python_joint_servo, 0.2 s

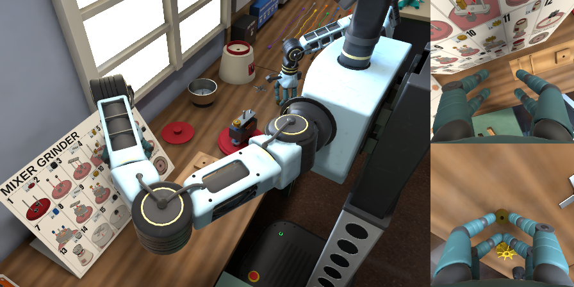R joints 62 89 -91 127 -109 67 -100, 325 -345 15, 0 0 -100, 78 -62 0, 18, tips 19 -18 130, 19 17 130, -19 6 127, -19 -7 127. L joints 82 77 -73 110 -88 99 -70, 426 357 201, -1 0 -100, -23 -97 0, 43, tips 19 30 131, 19 -30 131, -19 -29 131, -19 30 131. Torso joints 669. Base. Camera -68 674 815, 42 -57 -70, -81 -58 0
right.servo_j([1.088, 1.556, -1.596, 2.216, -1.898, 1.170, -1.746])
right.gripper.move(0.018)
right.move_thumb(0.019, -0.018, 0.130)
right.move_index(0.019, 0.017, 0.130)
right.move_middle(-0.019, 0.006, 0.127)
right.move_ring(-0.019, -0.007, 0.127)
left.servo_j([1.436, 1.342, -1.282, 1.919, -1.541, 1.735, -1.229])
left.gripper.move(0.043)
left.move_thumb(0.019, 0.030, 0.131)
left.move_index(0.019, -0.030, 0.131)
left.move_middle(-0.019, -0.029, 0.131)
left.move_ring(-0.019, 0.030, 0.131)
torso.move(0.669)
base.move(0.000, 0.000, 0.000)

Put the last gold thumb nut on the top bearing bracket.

right.servo_j([1.089, 1.558, -1.595, 2.217, -1.896, 1.172, -1.747])
right.gripper.move(0.003)
right.move_thumb(0.019, -0.009, 0.127)
right.move_index(0.019, 0.003, 0.125)
right.move_middle(-0.019, 0.005, 0.125)
right.move_ring(-0.019, -0.005, 0.126)
